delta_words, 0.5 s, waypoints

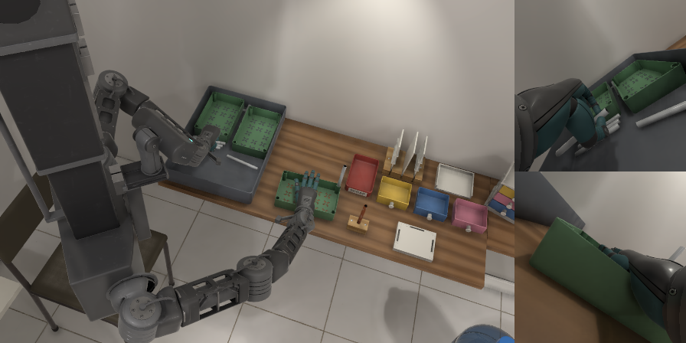R 274 1523 1064, 16 85 50, 20 -52 83, 29, tips 56 104 74, 27 143 97, 4 153 102, -18 145 97. L -68 1432 1248, 9 91 41, -27 42 -86, 0, tips 19 -35 106, 19 -55 108, 6 -45 62, -11 -43 56. Base. Camera 1500, 5 79 61, 100 -6 0

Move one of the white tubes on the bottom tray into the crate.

R left 7 down 24 near 6 tipnear 1 close 15t500500500i499482516m500500499r500498503 L left 5 down 54 near 1 tipaway 1 tipleft 1t500491495i502510493m500500500r500500500 B500500500
